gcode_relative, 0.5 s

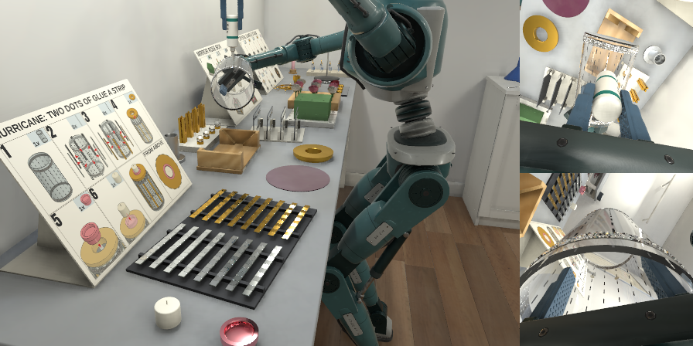R 467 59 218, -26 97 -1, -67 -17 73, 82. L 447 121 375, 0 1 -100, 96 27 0, 29. Base. Camera 104 1245 459, 21 -89 -40, -97 -23 0

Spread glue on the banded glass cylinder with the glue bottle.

T1 G91 G1 X-0.4 Y-0.6 Z-0.4 A-0.3 B1.8 C-0.1 S110.0
T2 G91 G1 X0.2 Y-2.0 Z-4.6 A0.0 B0.0 C0.0 S25.4
